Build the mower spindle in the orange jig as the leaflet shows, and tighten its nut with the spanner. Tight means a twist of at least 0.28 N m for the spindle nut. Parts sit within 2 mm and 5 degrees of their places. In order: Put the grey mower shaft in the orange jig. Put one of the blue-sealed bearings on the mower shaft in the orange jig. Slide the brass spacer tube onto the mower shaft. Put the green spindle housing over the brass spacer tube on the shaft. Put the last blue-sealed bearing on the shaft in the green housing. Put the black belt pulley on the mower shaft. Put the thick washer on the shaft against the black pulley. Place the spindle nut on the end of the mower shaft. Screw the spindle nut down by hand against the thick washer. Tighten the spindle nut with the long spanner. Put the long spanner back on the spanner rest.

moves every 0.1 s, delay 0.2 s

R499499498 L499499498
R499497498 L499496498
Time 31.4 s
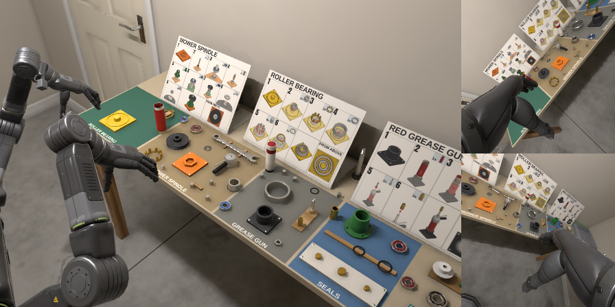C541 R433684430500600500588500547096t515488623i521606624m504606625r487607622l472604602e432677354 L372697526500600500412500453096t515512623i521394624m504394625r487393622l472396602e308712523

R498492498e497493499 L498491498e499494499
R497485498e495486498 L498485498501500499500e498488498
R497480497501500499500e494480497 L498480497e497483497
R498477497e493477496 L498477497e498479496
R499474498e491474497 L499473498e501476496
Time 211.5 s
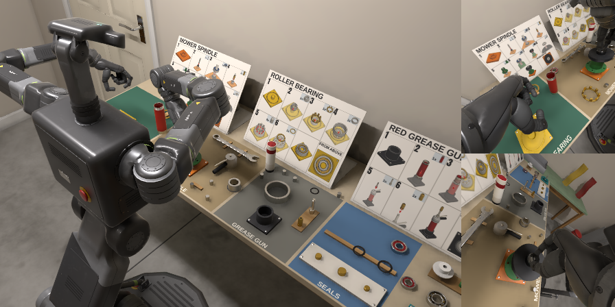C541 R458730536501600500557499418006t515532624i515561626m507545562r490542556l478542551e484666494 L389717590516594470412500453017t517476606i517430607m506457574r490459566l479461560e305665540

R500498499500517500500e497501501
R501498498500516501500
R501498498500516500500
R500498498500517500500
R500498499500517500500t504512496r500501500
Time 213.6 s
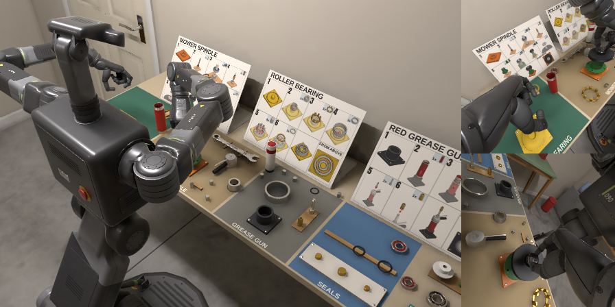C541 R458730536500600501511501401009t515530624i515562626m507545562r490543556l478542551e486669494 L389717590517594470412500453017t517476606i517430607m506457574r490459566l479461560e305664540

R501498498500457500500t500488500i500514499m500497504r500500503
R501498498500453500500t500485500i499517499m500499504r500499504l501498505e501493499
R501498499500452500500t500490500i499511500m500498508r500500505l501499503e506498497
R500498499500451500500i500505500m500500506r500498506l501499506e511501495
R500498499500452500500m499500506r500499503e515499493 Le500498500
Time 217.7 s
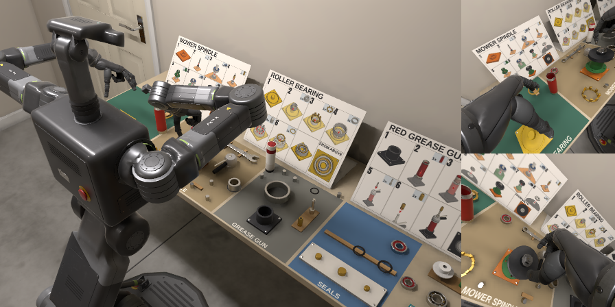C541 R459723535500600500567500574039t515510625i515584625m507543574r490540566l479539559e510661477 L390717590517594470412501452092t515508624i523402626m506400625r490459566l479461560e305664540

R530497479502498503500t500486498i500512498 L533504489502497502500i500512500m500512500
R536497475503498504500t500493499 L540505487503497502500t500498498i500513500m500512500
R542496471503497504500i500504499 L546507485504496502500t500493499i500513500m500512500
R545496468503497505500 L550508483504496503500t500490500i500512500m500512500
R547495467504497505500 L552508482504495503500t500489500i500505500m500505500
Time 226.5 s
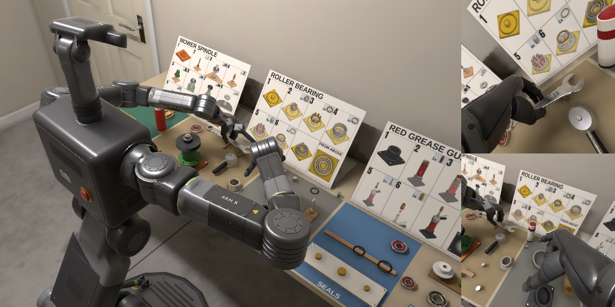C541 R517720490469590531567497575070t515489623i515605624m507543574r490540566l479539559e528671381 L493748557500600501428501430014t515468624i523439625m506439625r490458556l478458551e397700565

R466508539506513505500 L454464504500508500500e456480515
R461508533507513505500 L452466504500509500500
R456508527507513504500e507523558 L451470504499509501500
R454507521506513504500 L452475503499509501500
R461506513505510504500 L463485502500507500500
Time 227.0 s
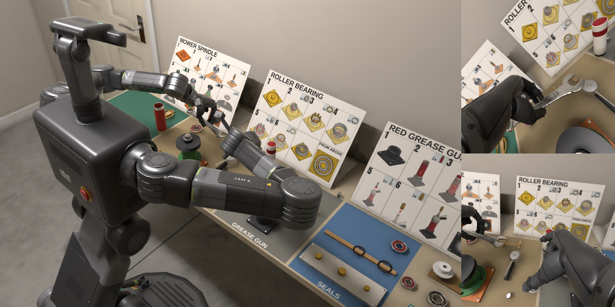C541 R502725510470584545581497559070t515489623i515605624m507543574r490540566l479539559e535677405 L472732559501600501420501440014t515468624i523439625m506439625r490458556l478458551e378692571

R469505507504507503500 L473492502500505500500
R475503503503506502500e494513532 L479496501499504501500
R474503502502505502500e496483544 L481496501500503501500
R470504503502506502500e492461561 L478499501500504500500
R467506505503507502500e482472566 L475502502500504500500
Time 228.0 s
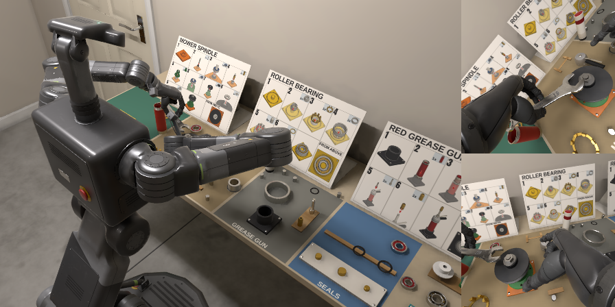C541 R466732522478573564594500533070t515489623i515605624m507543574r490540566l479539559e524681461 L443727562501600500410500456014t515468624i523439625m506439625r490458556l478458551e344684568

R491509517500501500500e487504517
R491508515e489506513
R491506512
R493504508
R495503504
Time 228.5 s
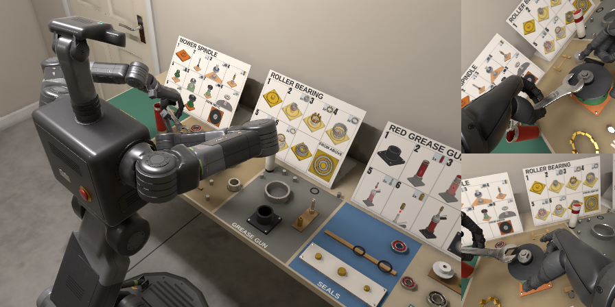C541 R461737531479573565595500531070t515489623i515605624m507543574r490540566l479539559e518681469 L443728562500600500410500456014t515468624i523439625m506439625r490458556l478458551e344684568

R496502502
Rt500505501i500498501
R499500500500499500500t500508501i500495501
R500499499500498500500
Rt500505500i500494501
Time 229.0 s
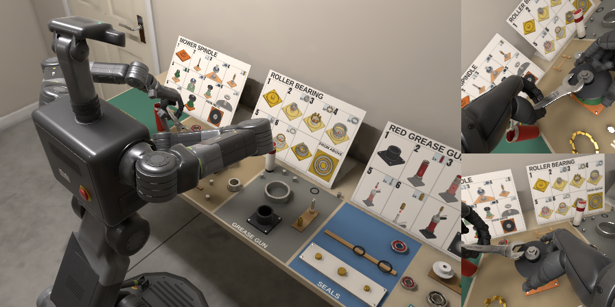C541 R459738534479573565595500531067t515492624i515604624m507543574r490540566l479539559e515683472 L443728562500600500410500456014t515468624i523439625m506439625r490458556l478458551e344684568

Rt500502500
Rt500511502i500487503m500500499r500500499l500500499
R500499499500501500500t501520502i501479503m500500497r500500497l500500497 Lt501477491r500499499
Rt501525501i501474502l501500497
Rt501525501m500500497r500500497
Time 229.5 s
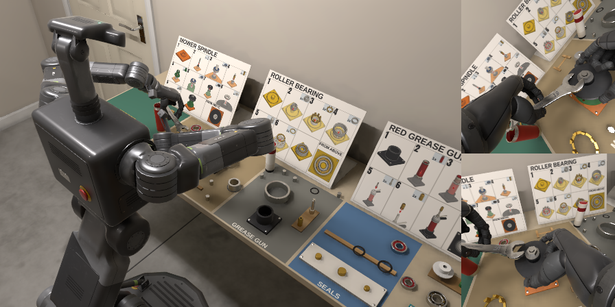C541 R459738534478573564595500532059t515497625i515598626m507543573r490540565l478539558e515683471 L443728562500600500410500456014t515468624i523439625m506439625r490458556l478458551e344684568

Rm500500497r500500497l501501498
R499499499501501500500m500500497l501500498
Rm500500497r500500497l500500498
R500500499500500500500m500500497r500500497l500500498
hold
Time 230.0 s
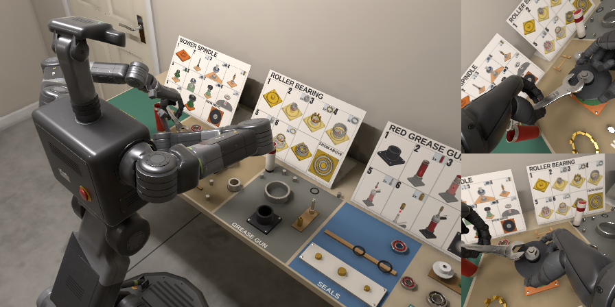C541 R459738534479573565595500531058t514497625i515597626m507543568r490540560l479540555e515683472 L443728562500600500410500456014t515468624i523439625m506439625r490457556l478458551e344684568

Rm500500497r500501498l500501498
hold
hold
Ri501477502m500501498r499501499l500501499 L501498498
hold
L501498498
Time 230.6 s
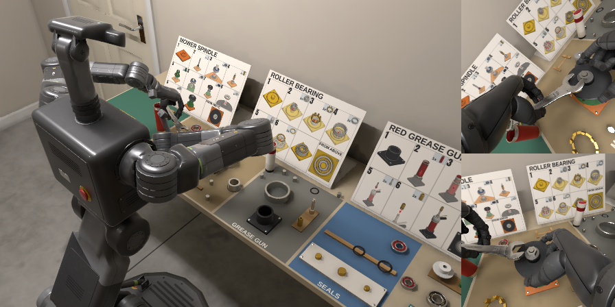C541 R459739534479573565595500531058t515497625i515597626m507543564r491541558l479541552e515683471 L443728562500600500410500456014t515468624i523439625m506439625r490457556l478458551e344684568

Rm500501500r500501499 L501498498
hold
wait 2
L500500498
L501501498501501500500
L501502497
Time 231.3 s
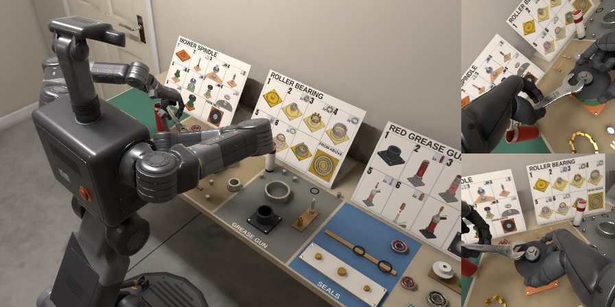C541 R459739534479573565595500531059t515498625i515597626m507545563r490542556l478542551e515683471 L443728561500600500410500456014t515468624i523439625m506439625r490457556l478458551e344684568

R500499499 L502502497
L503502496
L503501495
L503500495
L503500495
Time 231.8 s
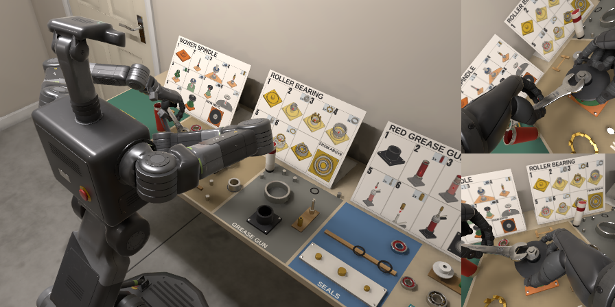C541 R459739534479573565595500531059t515498625i515597626m507545563r490542556l478542551e515683471 L444730561500600501410501456014t515468624i523439625m506439625r490457556l478458551e345686569

L503500495
L503499495
L504499494
L504499494500501500500
L503499494
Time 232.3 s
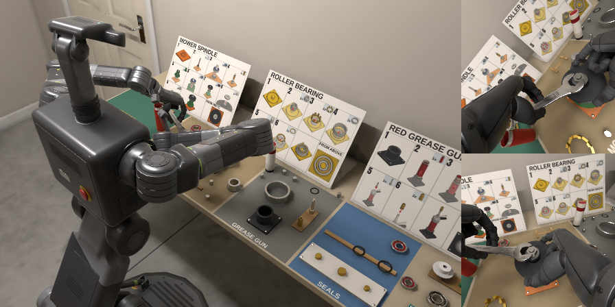C541 R459739534479573565595500531059t515497625i515597626m507545563r490542556l478542551e515683471 L445730559500600501410501456014t515468624i523439625m506439625r490457556l478458551e347686569

Rt502525501r500501499l500500499 L503499495
L503499495
hold
hold
hold
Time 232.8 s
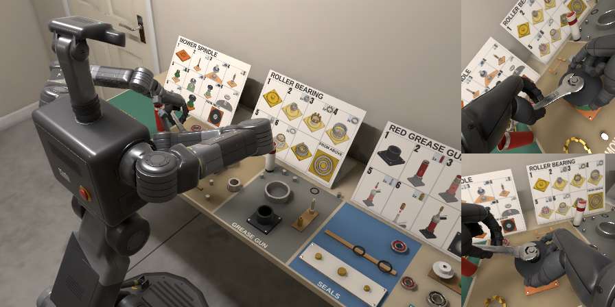C541 R459738534479573565595500531059t515498625i515597626m507545563r490543556l478542551e515683471 L447731557500600501410501457014t515468624i523439625m506439625r490457556l478458551e349687570

hold
L502499499500502500500
L503499500500504500500
L504498500500505500500
L505498501500506500500
L506498501500507500500
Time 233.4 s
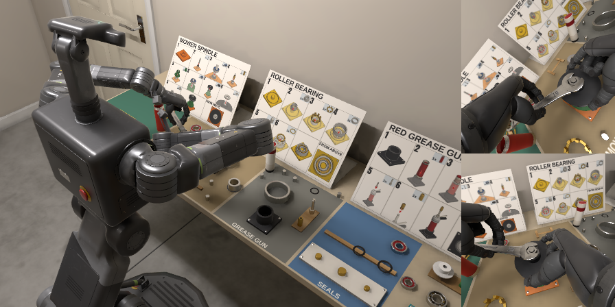C541 R459739534479573565595500531059t515498625i515597626m507545563r490543556l478542551e515683471 L448731557500600500408500461014t515468624i523439625m506439625r490457556l478458551e350687570

L506498501501507500500
L506498501501507500500
L506498500500507500500
L505499500500507500500
L505499500500507500500
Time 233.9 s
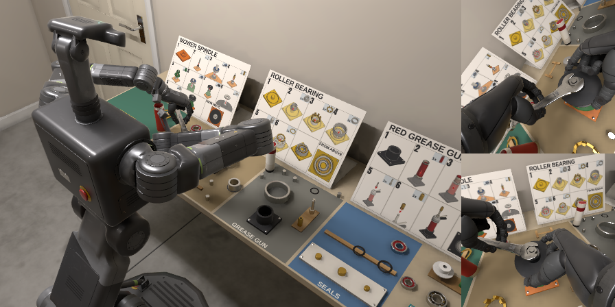C541 R459739534479573565595500531059t515498625i515597626m507545563r490543556l478542551e515683471 L451731558500600501404500472014t515468624i523439625m506439625r490457556l478458551e351687570

L506498500500507500500
L506498500500507500500
L506498500500507500500
L506498500500507500500
L506498500500507500500
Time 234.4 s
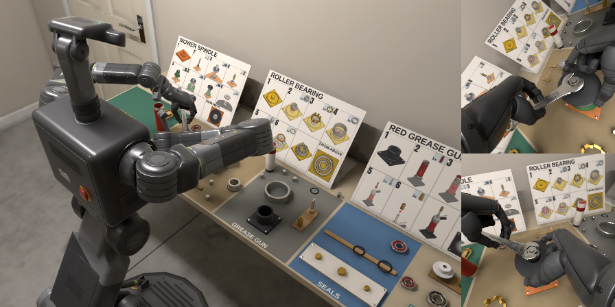C541 R459739534479573565595500531059t515498625i515597626m507545563r490543556l478542551e515683472 L454731559500600500401500486014t515468624i523439625m506439625r490457556l478458551e353687571

L506498499500507500500
L506499499500507499500e504496502
L506499499500507499500e504496502
L506498499500507500500t502478492e507500501
L506498499501507500500e507501501
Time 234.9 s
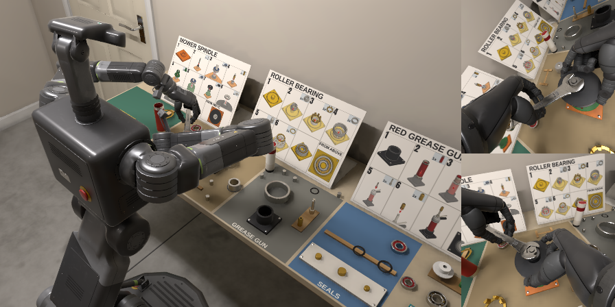C541 R459739534479573565595500531059t515498625i515597626m507545563r490543556l478542551e515683472 L457731559501600500400501499014t515468624i523439625m506439625r490457556l478458551e356686572

L506499498501507500500
L506499498500507500500
L506498498500507500500
L506498498500507500500
Rt500525501i501477502 L506498498500507500500
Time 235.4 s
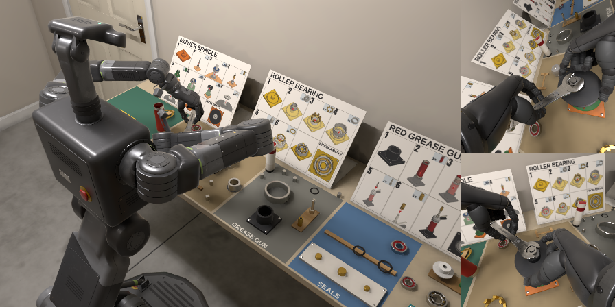C541 R459739534479573565595500531059t515498625i515597626m507545563r490543556l478542551e515683472 L460731559501600500401501512014t515468624i523439625m506439625r490457556l478458551e359687572

L507498498500507500500
L506498497500506500500
L506498497500506500500
L506499497500507500500
L506499497500507500500
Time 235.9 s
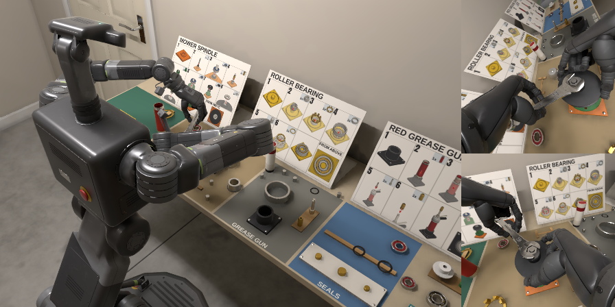C541 R459739534479573565595500531059t515498625i514597626m507545563r490543556l478542551e515683472 L463731559501600500403501524014t515469624i523439625m506439625r490457556l478458551e363687572

L506498497501507500500
L506498497501507500500
L506498497500507500500
L506499497500507500500
L506498496500507500500
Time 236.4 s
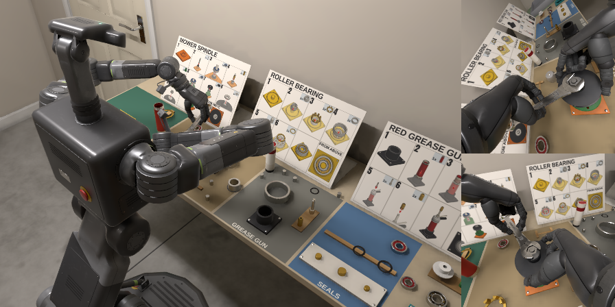C541 R459739534479573565595500531059t515498625i514597626m507545563r490543556l478542551e515683472 L466731558501600501407500536014t515469624i523439625m506439625r490457556l478458551e367688573

L506498496500507500500
Rt499525501i502477502 L506498496500507500500
L506499496500507500500
L506498496500507500500
L506498495500507500500
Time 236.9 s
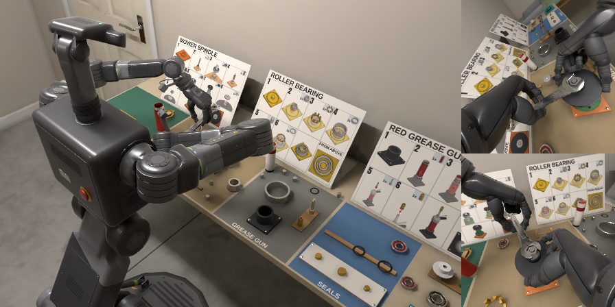C541 R459739534479573565595500531059t515498625i515597626m507545563r490543556l478542551e515683472 L469731557501600500412501548014t515469624i523439625m506439625r490457556l478458551e371689573

L506498495501507500500
L505499495501507500500
L505499495500507500500
L506499495500507500500
L506498495500507500500
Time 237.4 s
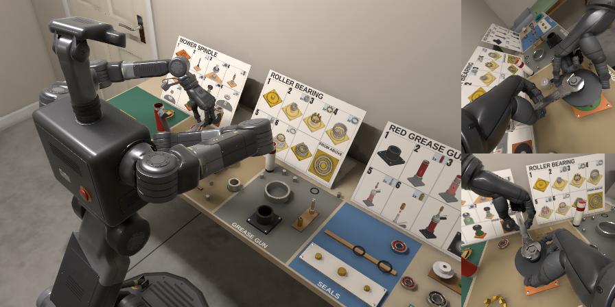C541 R459739534479573565595500531058t515498625i515597626m507545563r490543556l478542551e515683472 L472731555501600500420500560014t515469624i523439625m506440625r490457556l478458551e377689572

L506498494500507500500e510498499
L505499494500507500500e509498499
L505499494500507500500e509499499
L505499494500507500500
L505498494500506500500
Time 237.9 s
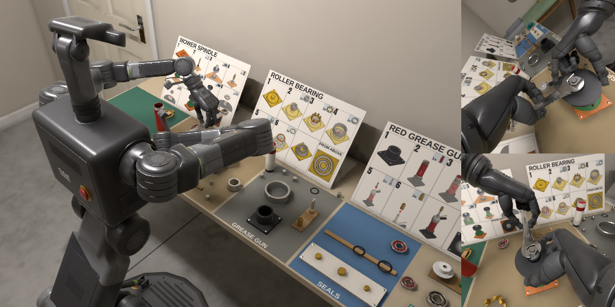C541 R459739534479573565595500531058t515498625i515597625m507545563r490543556l478542551e515683472 L474731554501600500427500569014t516469624i523440625m506440625r490457556l478458551e381689572

L505498493500507500500
L505498493500507500500t500477492i499509497
L504498494500505500500
Rt498525501 L503498495501503500500
hold
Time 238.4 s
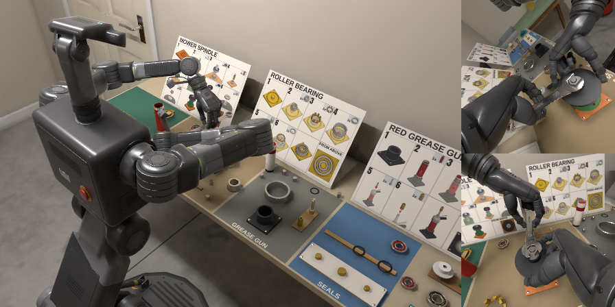C541 R459739534479573565595500531059t515498625i515598625m507545563r490543556l478542551e515683472 L476731551500600500436501577014t516470624i523440625m506440625r490457556l478458551e386689571

hold
hold
L501499498500499500500
L500499499500498500500
L498498501500496500500
L497498502500494499500
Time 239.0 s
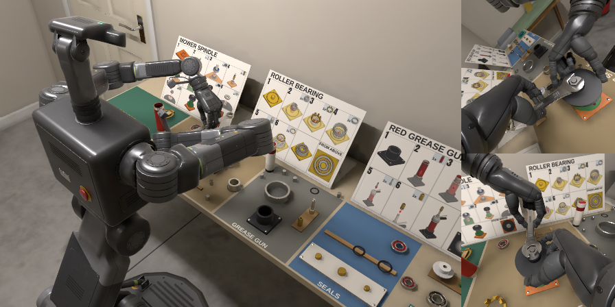C541 R459739534479573565595500531059t515498625i515598625m507545563r490543556l478542551e515683472 L476731551500600500437500577014t515470625i523440625m506440625r490457556l478458551e387689571

L497498502500494499500t500476491
L497499502500495500500
L499499502
L501499502500498500500
L502498502
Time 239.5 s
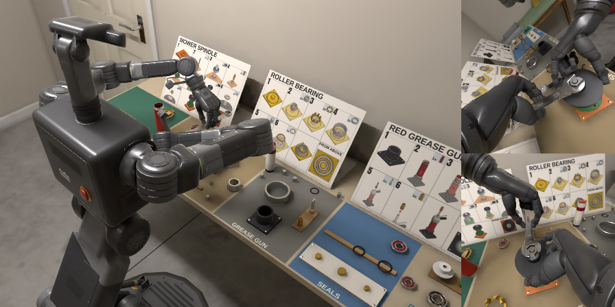C541 R459739534479573565595500531059t514498625i515597626m507545563r490543556l478542551e515683472 L475731553501600500430501572014t515469624i524440625m506440625r490457556l478458551e384689571

L502498503
L503498503
L503499504
L503499504
L503498504
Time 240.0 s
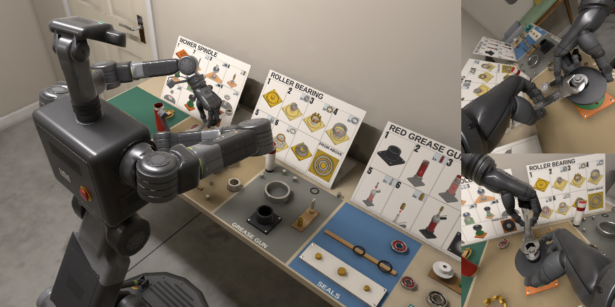C541 R459739534479573565595501531059t514498625i515597626m507545563r490543556l478542551e515683472 L476731555501600500429501571014t514469624i524439625m506439625r490457556l478458551e385690571

L503498503
L502498503
L502498502
L502498501t503477492m499512494
L501498500
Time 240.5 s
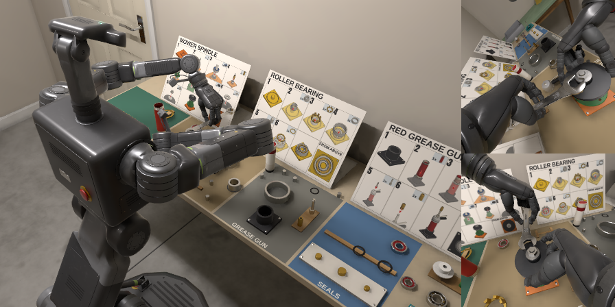C541 R459739534479573564595501531059t514498625i515597626m507545563r490543556l478542551e515683472 L478731558501600500429501571014t514469624i524439625m506439625r490457556l478458551e386689571

hold
hold
Rt500525501
L499498498501499501500
L499498497501498501500
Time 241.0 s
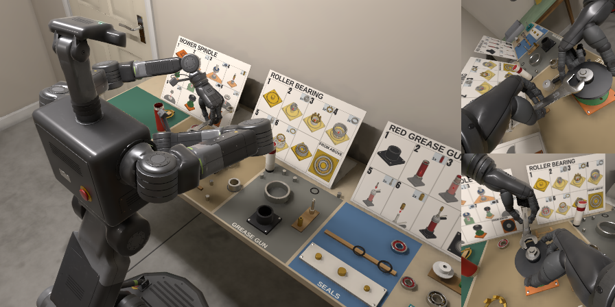C541 R459739534479573565595501531059t514498625i515597626m507545563r490543556l478542551e515683472 L478731558501600500430501571014t515469624i524439625m505440625r490457556l478458551e386689571

L498498496
L497498495500498500500
L497498495
L498499495
L498499494
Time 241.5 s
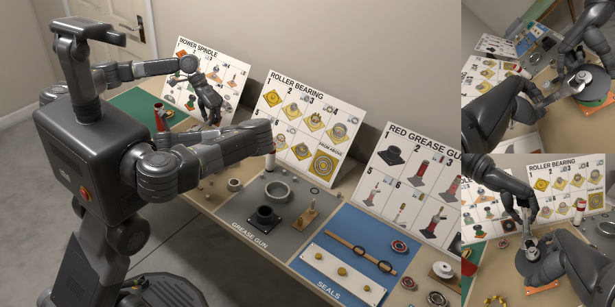C541 R459739534479573564595500531059t514498625i515597626m507545563r490543556l478542551e515683472 L477731557500600501427500569014t514469624i524439625m505439625r490457556l478458551e385689571

L498499494
L497498494
L497499494
Rt501525501 L498499494
L498499494
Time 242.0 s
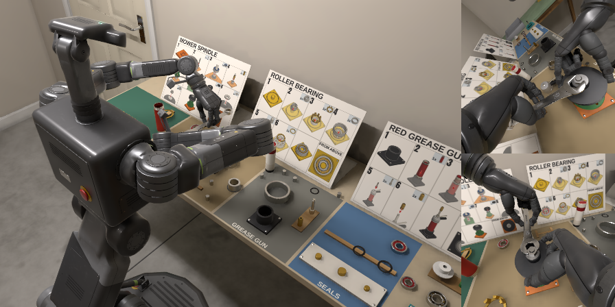C541 R459739534479573565595500531059t514498625i515597626m507545563r490543556l478542551e515683472 L475731555500600501427500569014t514469624i524439625m505439625r490457556l478458551e383690571

L498499495
L498499496
hold
hold
hold
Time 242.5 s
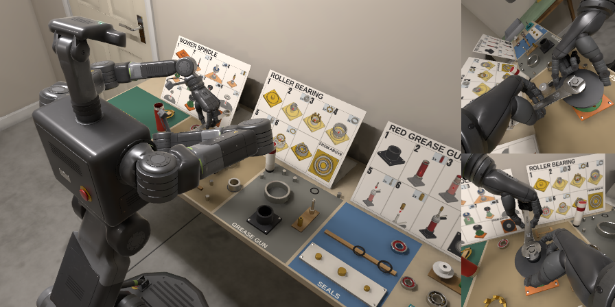C541 R459739534479573565595500531059t515498625i515597626m507545563r490543556l478542551e515683472 L474731553500600500427500569014t514469624i524439625m505439625r490457556l478458551e383690571

hold
L501498497500502500500
L502498496500504500500
L504498495500505500500e507496500
L504498495500506500500
L504498495500507500500
L504498494500507500500
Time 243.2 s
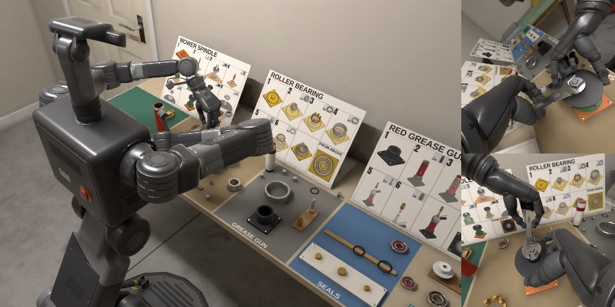C541 R459739534479573565595500531059t515498625i515597626m507545563r490543556l478542551e515683472 L476731552500600500433500574014t515469624i524440625m505440625r490457556l478458551e385689571

Rt501526501i501478502 L504498493500507500500m500510496
L505498493500507500500
L505498492500507500500
L504498491500507499500
L504498492500506499500
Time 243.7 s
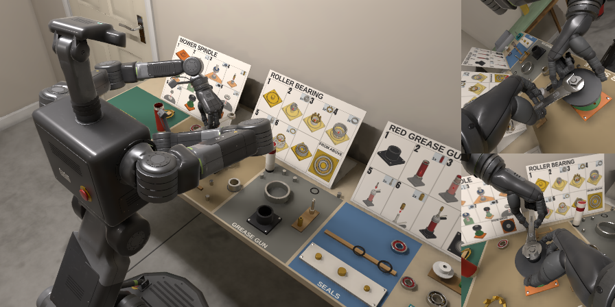C541 R459738534479573565595500531059t515498625i514598625m507545563r490543556l478542551e515683472 L477731550500600500442500582014t515470625i523440625m506440625r490457556l478458551e390689570

L504498492500507500500
L504498491500507500500
L504498491500506500500
L503498492500505500500
Rt499525500i502477502 L502498494500504500500
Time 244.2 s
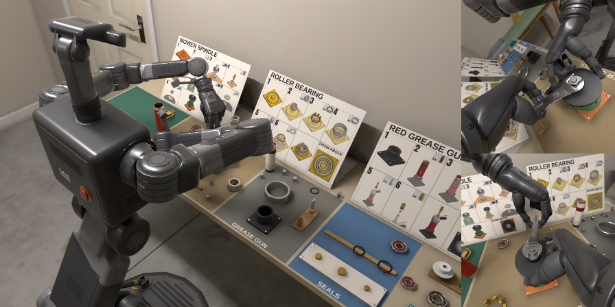C541 R459738534479573565595500531059t515498625i514598625m507545563r490543556l478542551e515683472 L479731548500600501452500588014t515470625i523440625m506441625r490457556l478458551e394689569

hold
hold
hold
L500498497500499500500
L499498498500497500500
L498498500500495500500
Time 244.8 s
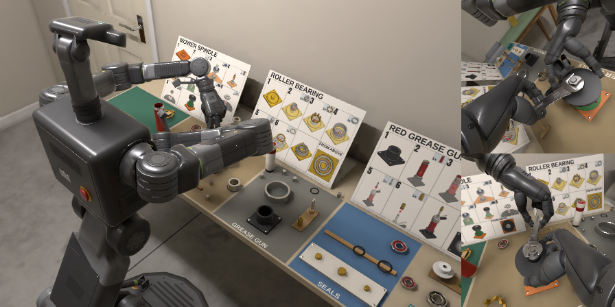C541 R459739534480573565595500530058t515498625i514598625m507545563r490543556l478542551e515683472 L479731547500600501454499589014t515470625i523440625m506441625r490457556l478458551e395689569

L497498502499493500500
L497499503500493499500
Rt498525501 L498499502500495500500
L500498502500497500500
L502498502
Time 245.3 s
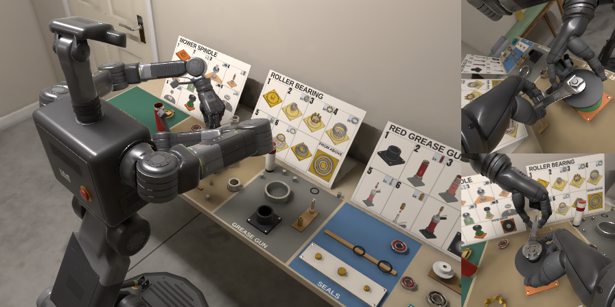C541 R459739534479573565595500531058t515498625i515597625m507545563r490543556l478542551e515683472 L478731548501600501446500584014t515469624i523440625m506440625r490457556l478458551e392690570

L503498503
L503498502
L504498503
L504499503
L504499503
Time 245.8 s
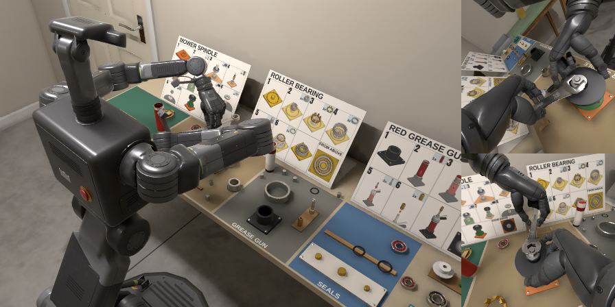C541 R459738534479573565595500531059t514498625i515597625m507545563r490543556l478542551e515683472 L479731550500600500445500583014t515469624i523440625m506440625r490457556l478458551e392690570

L504498503
L504498502
L503498502
L502499502
L501498501
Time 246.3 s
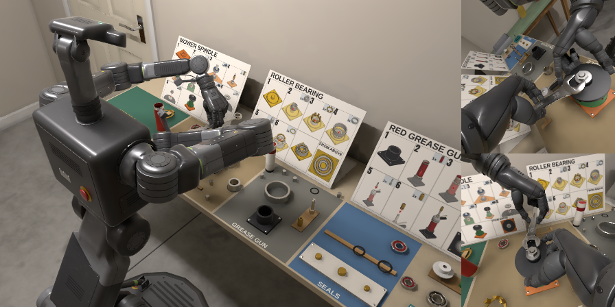C541 R459738534479573565595500531059t514498625i515597625m507545563r490543556l478542551e515683472 L482731553500600500445500583014t515469624i524440625m506440625r490457556l478458551e395689569

hold
hold
hold
Rt500515501i501487502 L501498499
Rt500503500i500498500 L501498500
Rt500499500i500501500 L501496500
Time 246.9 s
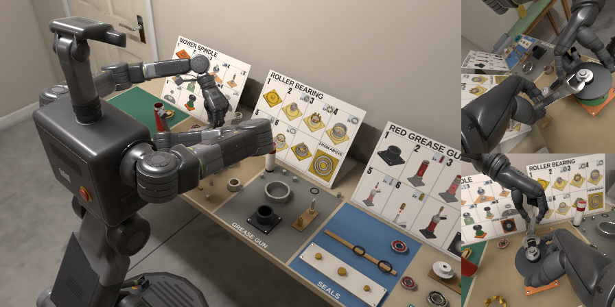C541 R459739534479573565595500531059t514498625i515597625m507545563r490543556l478542551e515683472 L482731553500600500445500583014t515469624i524440625m506440625r490457556l478458551e395689569

Rt500499500i500501500 L501494500
Rt500499500i500502500 L502492500
R499498498t500498500 L502491501
R500497495t500493499i500506499m500499503r500498502l500499502 L502490501500498500500
R502495492i500506498m500500506r500499503l500499503 L502490500500497500500
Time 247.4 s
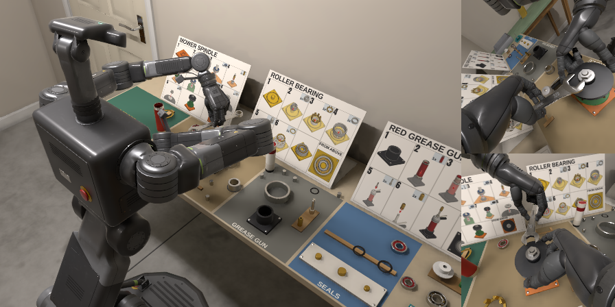C541 R459738534479573565595500531064t514494624i515601625m507545563r490543556l478542551e515683472 L483729554500600500445500583014t515469624i524440625m506440625r490457556l478458551e396688569

R506492489500501500500m500500506r500498507l501498506 L502491499500495500500e499493502
R511489486i500501500m500500506l500500504 L503493499500492500500
R518486486499500499500m500499505r500499503l500500502e514475487 L504497499500489500500
R526484487499499499500m500499504r500500502l500500502e518463481 L505500499501486500500
R534483488498497499500m500499503r500500502 L505504500501483500500
